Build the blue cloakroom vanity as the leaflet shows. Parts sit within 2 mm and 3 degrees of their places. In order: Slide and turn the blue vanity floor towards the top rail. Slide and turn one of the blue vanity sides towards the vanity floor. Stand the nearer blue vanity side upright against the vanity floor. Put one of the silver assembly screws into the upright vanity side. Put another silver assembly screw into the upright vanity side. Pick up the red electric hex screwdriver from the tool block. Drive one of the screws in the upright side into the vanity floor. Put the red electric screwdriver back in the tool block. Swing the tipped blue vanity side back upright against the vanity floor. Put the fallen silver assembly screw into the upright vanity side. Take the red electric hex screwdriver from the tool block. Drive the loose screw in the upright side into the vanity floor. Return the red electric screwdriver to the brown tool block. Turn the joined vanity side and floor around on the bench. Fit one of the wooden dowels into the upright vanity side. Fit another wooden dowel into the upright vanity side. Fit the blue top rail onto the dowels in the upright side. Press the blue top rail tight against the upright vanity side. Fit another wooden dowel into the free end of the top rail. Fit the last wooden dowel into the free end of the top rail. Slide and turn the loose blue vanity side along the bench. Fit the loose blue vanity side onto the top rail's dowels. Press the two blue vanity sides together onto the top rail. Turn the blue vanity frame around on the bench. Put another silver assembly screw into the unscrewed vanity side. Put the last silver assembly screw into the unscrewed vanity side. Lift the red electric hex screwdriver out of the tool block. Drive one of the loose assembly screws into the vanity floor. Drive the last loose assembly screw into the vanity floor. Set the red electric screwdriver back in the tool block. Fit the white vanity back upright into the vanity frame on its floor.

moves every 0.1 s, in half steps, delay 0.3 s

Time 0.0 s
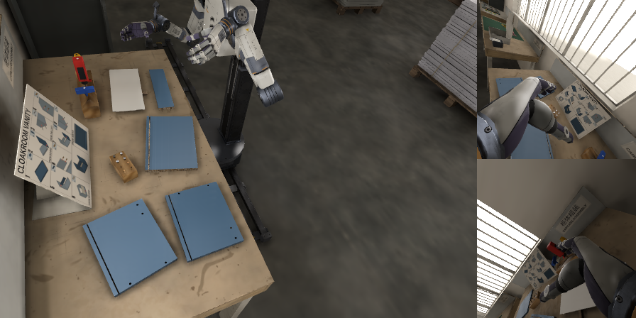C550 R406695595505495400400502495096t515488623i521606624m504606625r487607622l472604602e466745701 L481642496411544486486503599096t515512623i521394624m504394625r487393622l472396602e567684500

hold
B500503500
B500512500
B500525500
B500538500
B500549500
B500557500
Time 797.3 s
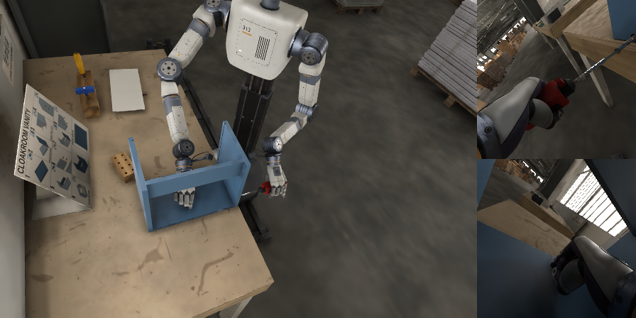C550 R494750394508588454514453413000t521544580i518550625m506544574r490540566l478539560e461680504 L581765427501598481469518593001t515465622i522442624m505455620r488450620l473408608e624722524

hold
Ri502488495 L492502491
Ri502487495 L489502490
L486502490
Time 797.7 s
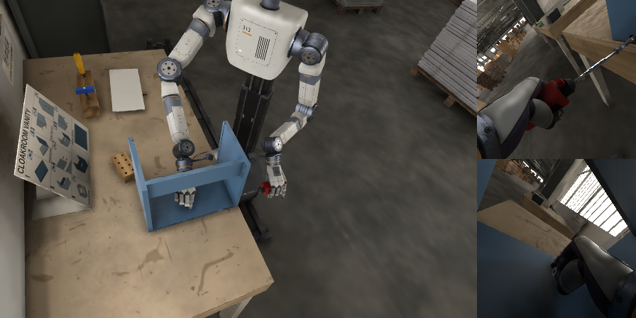C550 R495750394508588454514453413000t521544580i517550625m506544574r490540566l478539560e461680504 L581765427501598481469518593001t515465622i522442624m505455620r488450620l473408608e624722524

L484502489
L484502489
Ri502487495 L481500488t504480493m500501499r500500501l500498499
L481500488
L478500488
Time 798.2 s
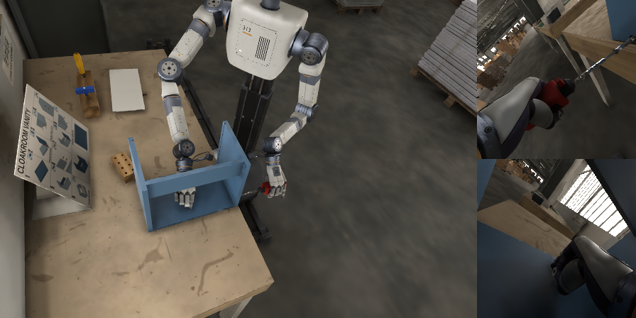C550 R495750394508588454514453413000t521544580i517549625m506543574r490540566l478539560e461680504 L581765427501598481468518593001t514465622i522442624m505455620r488449620l472407608e623722523

hold
L478500488
Lt504474489m500497502r500502499l500503501
hold
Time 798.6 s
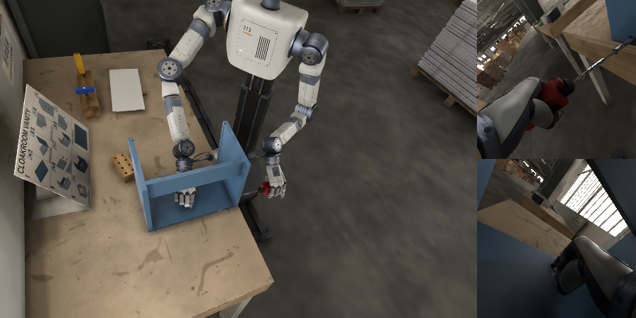C550 R495750394508588454514453413000t521544580i517548625m506543574r490540566l478539560e461680504 L580765426501598482468518593001t514465622i521442624m505455619r488449621l472408608e623722523

hold
hold
hold
Ri502488494 Lt504475490i499514495m500501500l501498499
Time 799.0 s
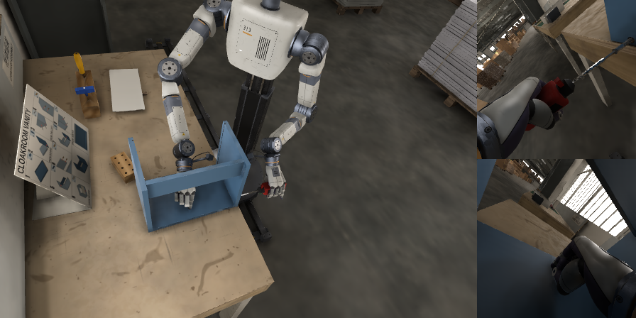C550 R495750394508588454514453413000t521544580i517549625m506544574r490540566l478539560e461680504 L580766426501598482468517593001t514464622i521442624m505453621r487449621l472411609e623722523

hold
Ri502488495
Ri503486493 L485500488
Ri503486494
